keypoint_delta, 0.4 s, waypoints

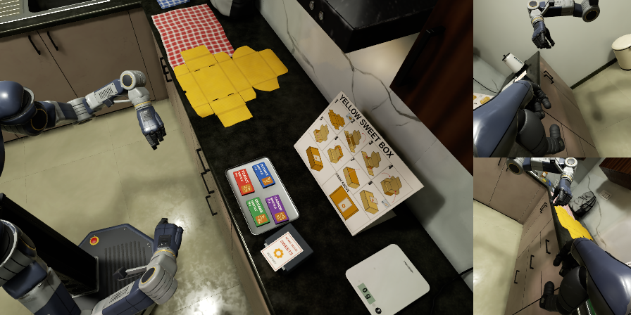R -209 933 303, -2 97 26, -8 -26 96, 17, tips 17 24 106, 17 70 107, 6 43 74, -10 40 66, -21 39 60. L -303 932 654, 11 97 -23, -41 26 88, 17, tips 17 -24 106, 17 -70 108, 6 -43 75, -10 -41 66, -21 -39 60. Base. Camera 1067, 0 84 54, 100 0 0

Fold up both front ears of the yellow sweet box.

R501500502499499504499502495t499500500i500499500m500500500r500500500l500500500 L501501502501498496497500504t500500500i500501500m500500500r500501500l501500500 B538568517
